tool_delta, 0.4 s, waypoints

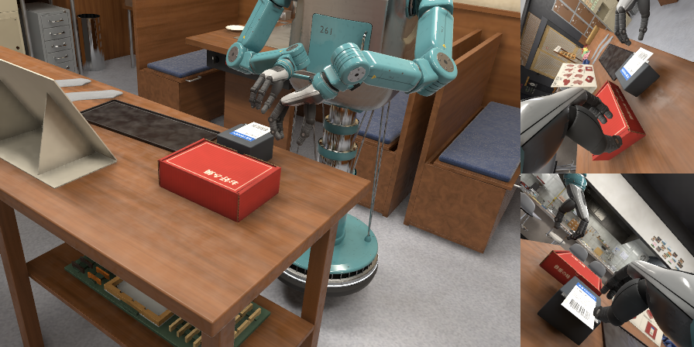R 33 500 1297, -33 83 -45, -49 -56 -66, 26, tips 15 26 124, 21 68 126, 4 68 125. L 102 473 1043, -12 98 -18, 89 3 -45, 36, tips 15 -22 124, 21 -72 125, 4 -73 125. Base. Camera 630, 3 48 87, 100 -6 0

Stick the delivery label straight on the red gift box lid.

R500501501500500500499t500500500i500500499m500500500 L499500501500500500501t500500500i500500500m500500500 B450517500
